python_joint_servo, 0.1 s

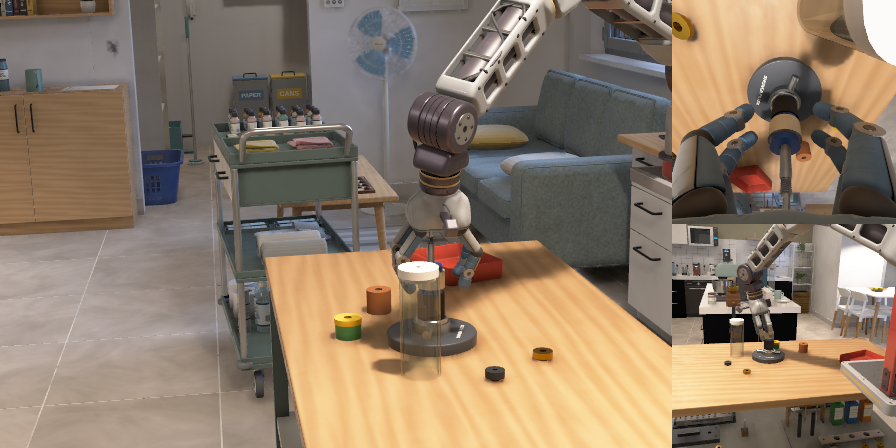R joints -34 59 71 -14 59 39, 790 328 112, 1 -24 -97, 100 4 0, 65, tips 18 -41 147, 18 41 146, -18 41 147, -18 -41 146. Torso joints 536. Camera 1114 1885 572, -11 -97 -23, -99 12 -3
arm.servo_j([-0.586, 1.024, 1.231, -0.238, 1.026, 0.683])
arm.gripper.move(0.065)
arm.move_thumb(0.018, -0.041, 0.147)
arm.move_index(0.018, 0.041, 0.146)
arm.move_middle(-0.018, 0.041, 0.147)
arm.move_ring(-0.018, -0.041, 0.146)
torso.move(0.536)

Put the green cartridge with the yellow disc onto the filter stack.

arm.servo_j([-0.585, 0.992, 1.232, -0.234, 1.055, 0.674])
arm.gripper.move(0.077)
arm.move_thumb(0.018, -0.046, 0.147)
arm.move_index(0.018, 0.046, 0.146)
arm.move_middle(-0.018, 0.047, 0.147)
arm.move_ring(-0.018, -0.047, 0.146)
